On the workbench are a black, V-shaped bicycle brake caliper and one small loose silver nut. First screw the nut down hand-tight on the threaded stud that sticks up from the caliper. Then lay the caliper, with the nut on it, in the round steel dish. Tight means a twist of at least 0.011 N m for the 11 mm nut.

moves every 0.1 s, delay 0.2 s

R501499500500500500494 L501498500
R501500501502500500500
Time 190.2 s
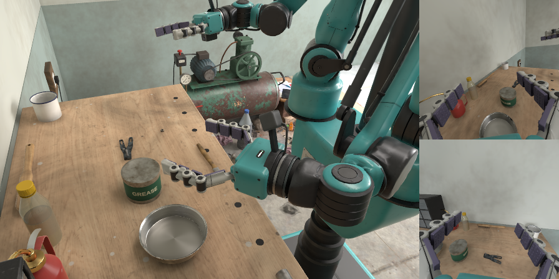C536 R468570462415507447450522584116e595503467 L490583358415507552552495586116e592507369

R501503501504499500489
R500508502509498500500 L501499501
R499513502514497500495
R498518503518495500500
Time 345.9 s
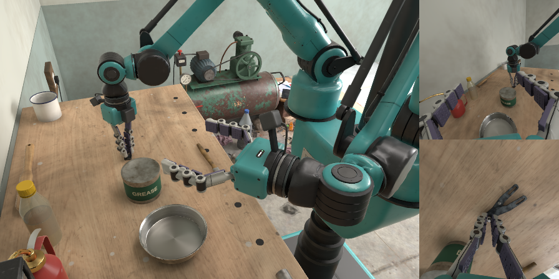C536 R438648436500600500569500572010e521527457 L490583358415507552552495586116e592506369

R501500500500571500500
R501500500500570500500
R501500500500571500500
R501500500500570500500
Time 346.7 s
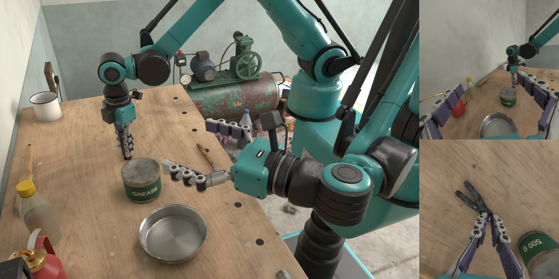C536 R438648436500600500570500429010e521527457 L490583358415507552552495586116e592506369

R500500500500571499500
R501500500500570500500
R501500501500570500500
R501500501500570500500
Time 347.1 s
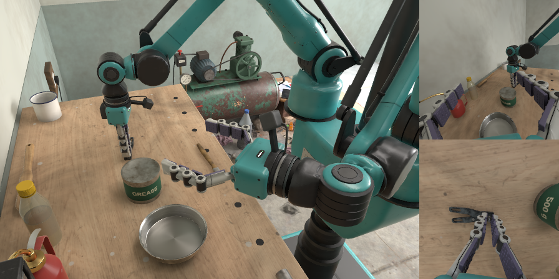C536 R438648436500600500497500400010e520528457 L490583358415507552552495586116e592506369

R501500501500571500500
R501500501500571500500
R501500501500571500500
R501500501500570500500
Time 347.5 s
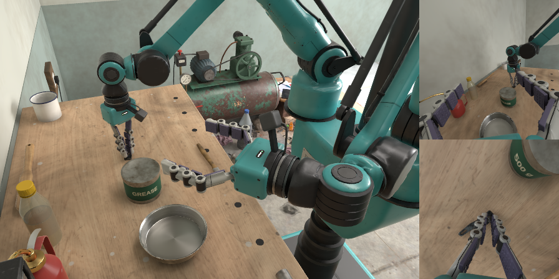C536 R438648436500600500426500433010e520527457 L490583358415507552552495586116e592506369

R501500501500570500500
R501500501500570500500
R501500501500571500500
R501499501500567500500
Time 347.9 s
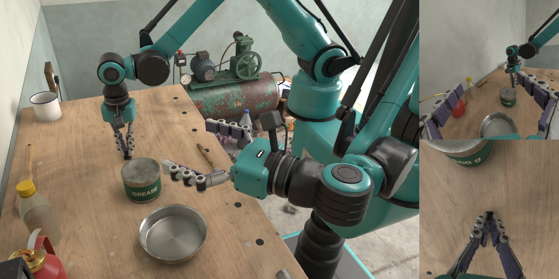C536 R438648436500600500400500507010e520527457 L490583358415507552552495586116e592506369

R501499501500548500500
R501499501500527500500
hold
hold
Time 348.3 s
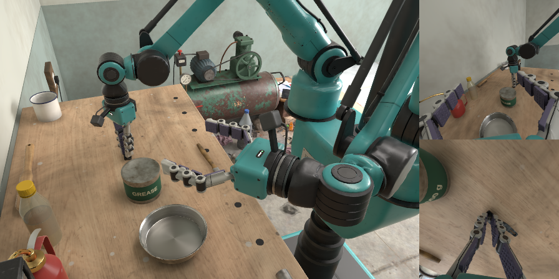C536 R438648436500600500427500568010e520527457 L490583358415507552552495586116e592506369

hold
hold
R500499500500499500509
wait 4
R501499501
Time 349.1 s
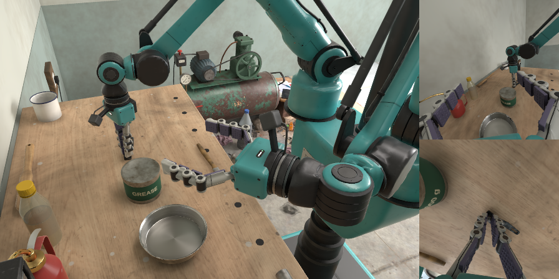C536 R438648436500600500430500572010e520528457 L490583358415507552552495586116e592506369

hold
hold
R501498500500488501500
R501498500500467501500
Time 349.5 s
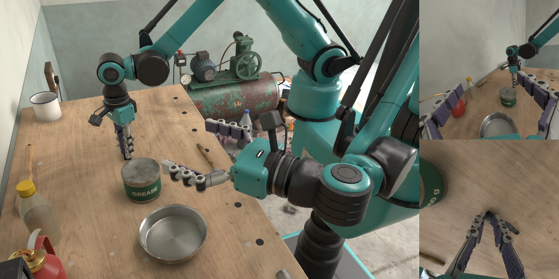C536 R438648436500600500430500572019e520528457 L490583358415507552552495586116e592506369

R501498500500447500500
R501499500500436500500
R501499500500432500500
R501499501500430500500
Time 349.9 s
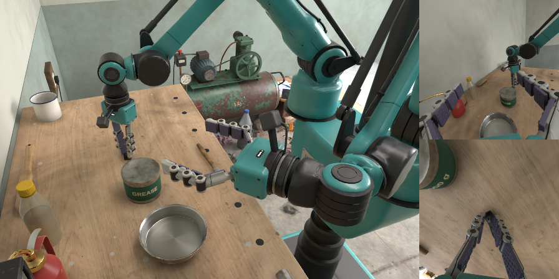C536 R438648436500600500408500540019e521527457 L490583358415507552552495586116e592506369

R501498501500430500500
R501498501500430500500
R501498500500430500500
R501498500500430500500
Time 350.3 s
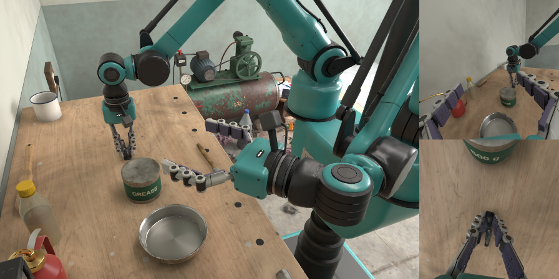C536 R438648436500600500407500463019e520527457 L490583358415507552552495586116e592506369

R501498500500430500500
R501499500500430500500
R501499500500429500500
R501499501500429501500
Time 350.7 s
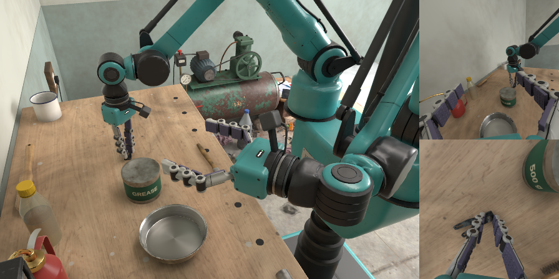C536 R438648436500600500463500407019e520527457 L490583358415507552552495586116e592506369

R500498501500430501500
R501498501500430500500
R501498500500430500500
R501499500500430500500
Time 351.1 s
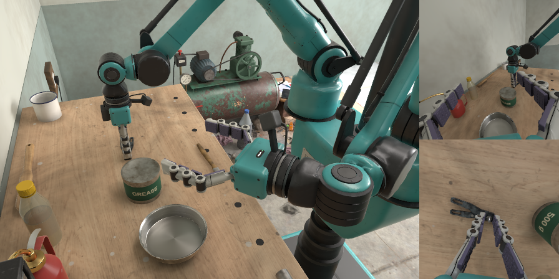C536 R438648436500600500541500409019e520527457 L490583358415507552552495586116e592506369

R501499500500430500500
R501498500500430500500
R501498501500430501500
R501498500500430501500
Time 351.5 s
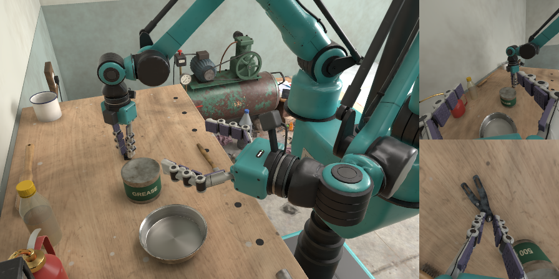C536 R438648436500600500594500466019e520528457 L490583358415507552552495586116e592506369

R501498501500430501500
R501498500500429500500
R500499500500429500500
R500499500500430500500
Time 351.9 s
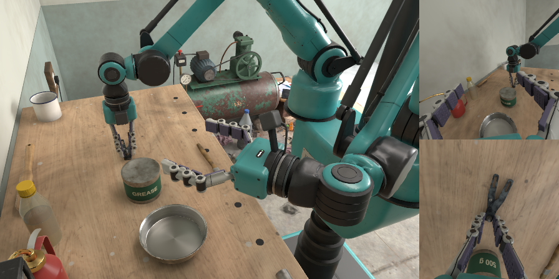C536 R438648436500600500589500545019e521527457 L490583358415507552552495586116e592506369

R501499501500442500500
R501498501500463500500
hold
hold
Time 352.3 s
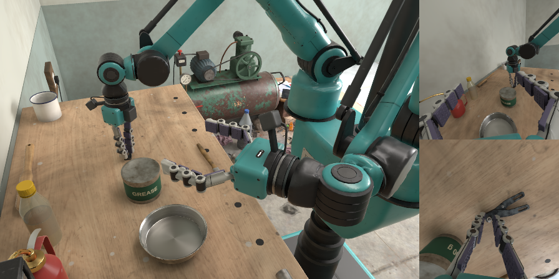C536 R438648436500600500536500593019e520528457 L490583358415507552552495586116e592506369

hold
hold
R501499500500500500489
hold
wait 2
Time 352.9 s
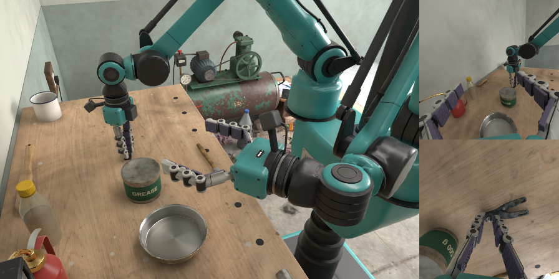C536 R438648436500600500527500596019e520528457 L490583358415507552552495586116e592506369

hold
hold
R501498501500504500497
R501499501500523500500
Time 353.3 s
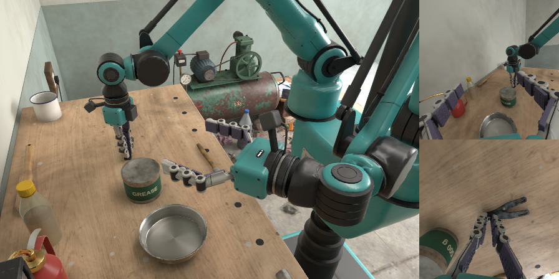C536 R438648436500600500527500596010e520528457 L490583358415507552552495586116e592506369

R501499501500544500500
R501499500500560500500
R501499500500567500500
R501499500500570500500
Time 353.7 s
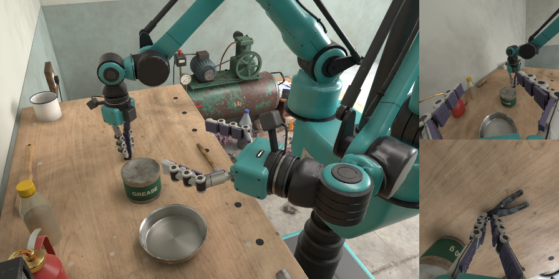C536 R438648436500600500554500584010e520528457 L490583358415507552552495586116e592506369

R501499500500570500500
R501499500500570500500
R501500500500570500500
R501500500500570500500
